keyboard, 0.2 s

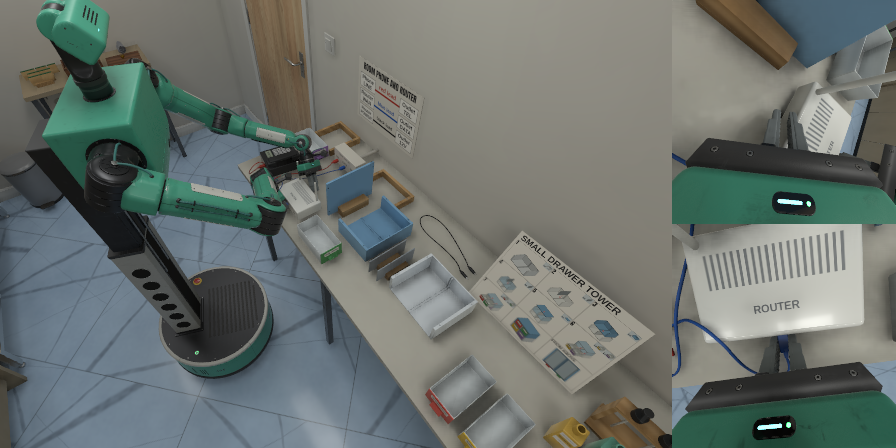R -248 1162 1062, 29 94 20, 56 0 -83, 13. L -114 1138 1134, 23 78 -59, -56 -39 -73, 11. Base. Camera 1190, -1 77 63, 100 2 0

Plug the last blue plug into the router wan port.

R> a8 s4 x13 L> d3 r5 w3 z3
